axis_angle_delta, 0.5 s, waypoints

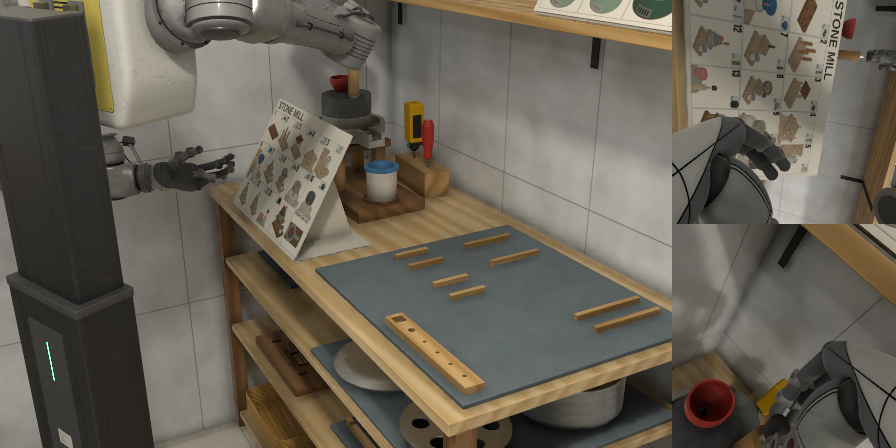R 774 59 1174, 0 0 -100, 99 -13 0, 14, tips 16 34 134, 25 65 136, 6 63 135, -11 46 60. L 296 62 1030, 20 -85 49, -85 10 52, 73, tips 11 -6 134, 26 -95 135, 7 -96 136, -11 -44 71. Base. Camera -758 -1212 1520, 70 61 -37, 65 -76 -3

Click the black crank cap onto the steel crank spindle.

right position: -0.1 -0.1 -0.5; gripper: 0.0; thumb: 0.0 3.3 -1.4; index: -0.3 -2.3 -0.9; middle: 0.0 -1.3 -0.6; ring: 0.0 -0.1 0.1
left position: 0.0 0.0 0.0; gripper: 7.4; thumb: 0.0 0.0 0.0; index: 0.0 0.0 0.0; middle: 0.0 0.0 0.0; ring: 0.0 0.0 0.0
base: 0.0 0.0 0.0
